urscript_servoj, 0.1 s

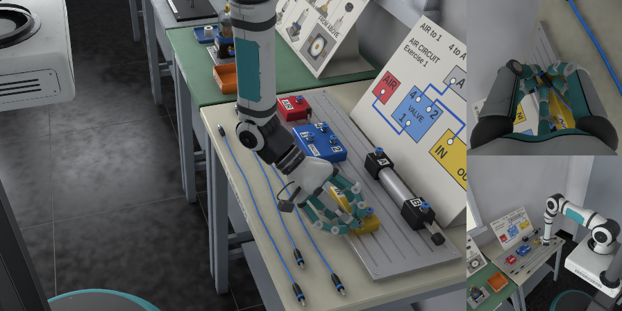R joints 4 77 99 -133 55 49, 624 -184 49, 56 -63 -54, 37 77 -52, 29, tips 0 -23 147, 22 -7 146, 14 18 146, -14 18 146, -22 -7 146. Torso joints 875. Base. Camera 206 -770 771, 22 74 -64, 96 -29 0
servoj([0.0625, 1.3401, 1.7255, -2.3278, 0.9535, 0.8485])
rq_move(208)
set_thumb([0.000, -0.023, 0.147])
set_index([0.022, -0.007, 0.146])
set_middle([0.014, 0.018, 0.146])
set_ring([-0.014, 0.018, 0.146])
set_little([-0.022, -0.007, 0.146])
set_torso([0.875])
set_base([0.000, 0.000, 0.0000])

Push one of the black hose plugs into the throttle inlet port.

servoj([0.0627, 1.3415, 1.7230, -2.3272, 0.9529, 0.8473])
rq_move(206)
set_thumb([0.000, -0.023, 0.146])
set_middle([0.014, 0.020, 0.147])
set_ring([-0.014, 0.019, 0.146])
set_base([0.000, 0.000, 0.0001])
